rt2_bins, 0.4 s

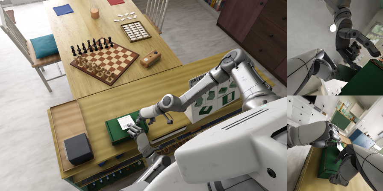R 479 -82 822, 3 6 -100, 40 91 7, 26, tips 14 22 134, 16 81 135, 7 47 80, -11 43 71. L 477 11 858, 89 36 -28, -31 3 -95, 0, tips 18 -49 133, 19 -60 135, 7 -49 68, -11 -47 60. Base. Camera 73 176 1779, 50 -29 -82, -43 -90 6

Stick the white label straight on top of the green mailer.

0 128 128 128 128 128 128 187 128 128 128 129 127 128 128 128 128 128 128 128 122 128 112 128 128 128 255 128 128 128 128 128 128 128 128 128 128 128 128 128 128 128
